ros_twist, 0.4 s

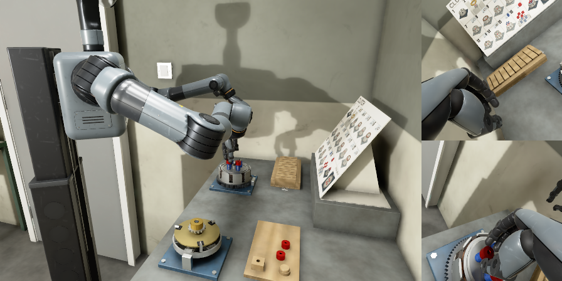R 501 37 125, 1 -1 -100, 4 100 -1, 22, tips 16 28 123, 25 67 125, 6 66 124, -13 40 66. L 625 254 205, 0 1 -100, -86 51 0, 13, tips 17 -32 124, 25 -62 124, 6 -61 124, -13 -40 66. Base. Camera 194 -963 524, 22 93 -30, 97 -23 -1

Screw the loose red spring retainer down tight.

right_twist: {linear: {x: 0.002, y: 0.001, z: -0.011}, angular: {x: 0.00, y: 0.01, z: 1.22}}
right_gripper: {position: 0.016}
right_thumb: {thumb_x: 0.001, thumb_y: 0.010, thumb_z: 0.000}
right_index: {index_x: 0.000, index_y: -0.008, index_z: 0.000}
right_middle: {middle_x: 0.000, middle_y: -0.001, middle_z: 0.000}
right_ring: {ring_x: 0.000, ring_y: 0.000, ring_z: 0.000}
left_twist: {linear: {x: 0.000, y: 0.000, z: 0.000}, angular: {x: 0.00, y: 0.00, z: 0.00}}
left_gripper: {position: 0.013}
left_thumb: {thumb_x: 0.000, thumb_y: 0.000, thumb_z: 0.000}
left_index: {index_x: 0.000, index_y: 0.000, index_z: 0.000}
left_middle: {middle_x: 0.000, middle_y: 0.000, middle_z: 0.000}
left_ring: {ring_x: 0.000, ring_y: 0.000, ring_z: 0.000}
cmd_vel: {linear: {x: 0.000, y: 0.000}, angular: {z: 0.000}}
